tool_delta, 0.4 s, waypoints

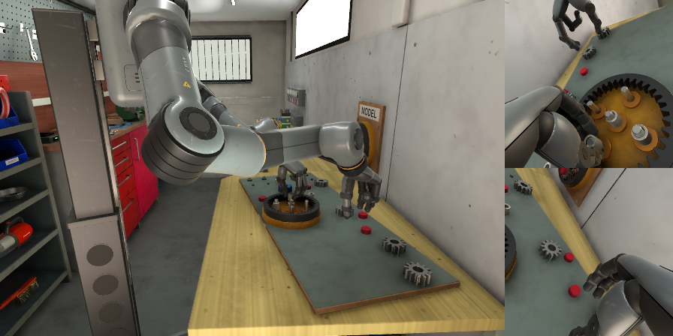R 256 321 684, 0 100 0, 78 0 62, 53, tips 17 12 124, 27 82 125, 6 82 125, -13 40 66. L 120 361 886, 1 100 0, -86 1 52, 14, tips 16 -28 124, 25 -59 125, 6 -59 124, -14 -43 56. Base. Camera 1278, 0 29 96, 100 2 0

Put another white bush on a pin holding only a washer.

R500500500500500500501t500500500i500500500r500500499 L445489487500500500533t500517499i502479499m500480500r500500506
